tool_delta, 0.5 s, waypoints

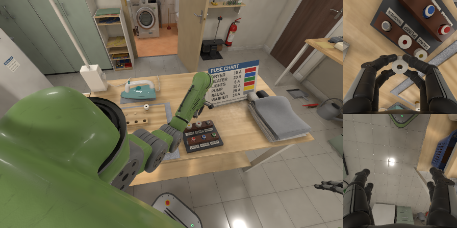R 591 568 23, 0 100 1, -29 -1 96, 126, tips 18 -74 147, 18 74 147, -18 74 147, -18 -74 147. L 145 660 503, -1 100 0, -64 -1 -77, 10, tips 19 12 145, 18 -13 145, -18 -15 145, -18 14 145. Base. Head 37 53. Camera 773, 0 80 60, 100 0 0

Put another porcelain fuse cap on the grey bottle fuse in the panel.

R500500500500500500500r500500500 L583464496501501455490t500490496i500513495m500515494r500485494 B500500500 E500500
